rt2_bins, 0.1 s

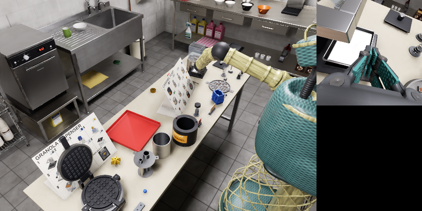R 842 -563 875, 15 -73 -67, -99 -16 -5, 2. Base. Camera 103 1178 2077, 44 -62 -66, -82 -57 -1

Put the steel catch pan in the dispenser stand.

0 127 129 128 128 128 128 255 128 128 128
